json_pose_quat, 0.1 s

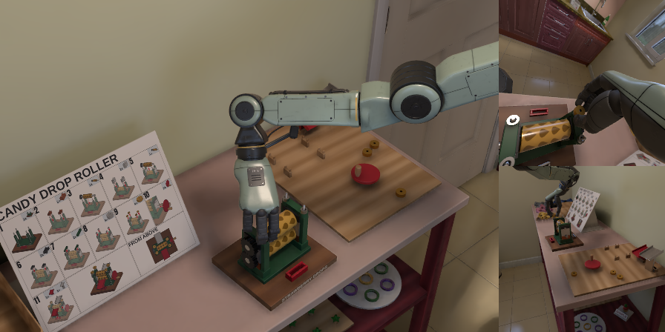R 553 444 174, 0 0 -100, -76 65 0, 17, tips 19 39 148, 31 76 150, 8 74 150, -13 49 78. Base. Camera -197 1321 1358, 51 -56 -66, -74 -67 0
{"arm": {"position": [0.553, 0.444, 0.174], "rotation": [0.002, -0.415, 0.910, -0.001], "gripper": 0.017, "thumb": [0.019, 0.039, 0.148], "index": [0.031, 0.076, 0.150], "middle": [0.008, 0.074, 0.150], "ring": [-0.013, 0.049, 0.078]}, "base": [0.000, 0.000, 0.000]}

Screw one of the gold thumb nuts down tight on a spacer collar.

{"arm": {"position": [0.552, 0.443, 0.174], "rotation": [0.001, -0.415, 0.910, -0.002], "gripper": 0.002, "thumb": [0.022, 0.064, 0.139], "index": [0.029, 0.062, 0.145], "middle": [0.008, 0.062, 0.144], "ring": [-0.013, 0.049, 0.074]}}
